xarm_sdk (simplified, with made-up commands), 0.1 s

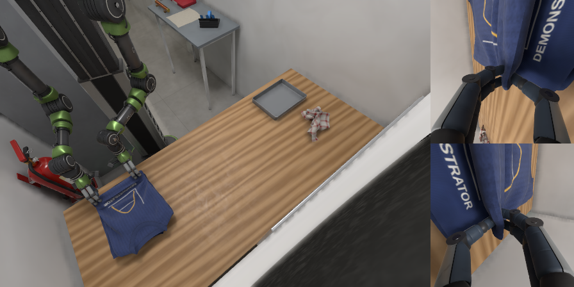R 546 -144 119, 75 26 -61, 57 20 80, 3, tips 0 -18 143, 12 3 146, -12 2 147. L 474 58 120, 75 26 -60, -57 -20 -80, 3, tips 0 19 142, 12 -2 146, -12 -1 146. Base. Camera 996 406 1049, -52 8 -85, 29 95 -8
right.set_servo_cartesian([545.6, -144.4, 119.3, 127.3, -0.1, 109.2])
right.set_gripper_position(23)
right.move_thumb(0.0, -18.1, 142.8)
right.move_index(11.5, 2.6, 146.0)
right.move_middle(-11.5, 2.4, 147.4)
left.set_servo_cartesian([474.4, 58.1, 119.8, -127.2, -0.1, -70.8])
left.set_gripper_position(23)
left.move_thumb(0.0, 18.9, 142.4)
left.move_index(11.5, -1.7, 146.2)
left.move_middle(-11.5, -1.5, 145.7)
base.move(0.0, 0.0, 0.0)

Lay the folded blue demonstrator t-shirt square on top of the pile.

right.set_servo_cartesian([529.1, -149.9, 105.4, 128.9, -0.1, 109.7])
right.set_gripper_position(0)
right.move_thumb(0.0, 7.2, 130.3)
right.move_index(11.5, -18.8, 133.3)
right.move_middle(-11.5, -21.6, 132.8)
left.set_servo_cartesian([457.9, 52.5, 106.0, -128.7, -0.1, -70.8])
left.set_gripper_position(0)
left.move_thumb(0.0, -4.0, 131.9)
left.move_index(11.5, 20.0, 133.0)
left.move_middle(-11.5, 18.9, 133.6)
